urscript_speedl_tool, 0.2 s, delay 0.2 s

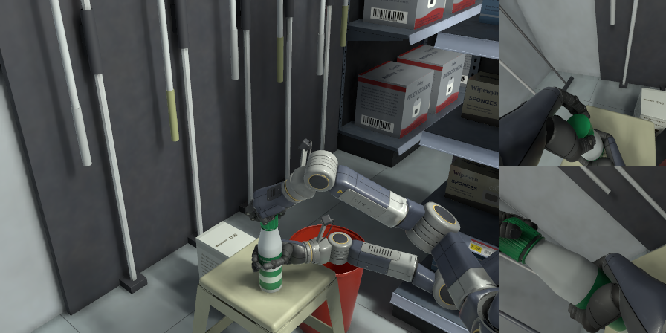R 3 846 1022, -64 -2 -77, -77 -5 64, 14, tips 19 22 122, 24 57 124, 5 45 122, -11 55 119, -26 66 109. L 32 719 1053, 2 91 42, 100 -1 -4, 29, tips 16 -25 124, 24 -65 125, 6 -73 124, -9 -41 57, -22 -41 52. Camera 1415, -1 48 88, 100 2 0

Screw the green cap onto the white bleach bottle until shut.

speedl(in_tool([0.000, -0.009, -0.001, 0.28, 0.03, 0.03]), a=5) # right
rq_move(254) # right
set_thumb([0.000, 0.000, 0.000]) # right
set_index([0.001, 0.018, 0.013]) # right
set_middle([0.005, -0.006, -0.004]) # right
set_ring([0.000, 0.000, 0.000]) # right
set_little([0.009, 0.004, -0.004]) # right
speedl(in_tool([0.000, 0.001, -0.004, -0.48, 0.03, 1.01]), a=5) # left
rq_move(218) # left
set_thumb([0.000, 0.000, 0.000]) # left
set_index([0.000, -0.005, -0.001]) # left
set_middle([0.000, 0.000, 0.000]) # left
set_ring([0.000, 0.000, 0.000]) # left
set_little([0.000, 0.000, 0.000]) # left
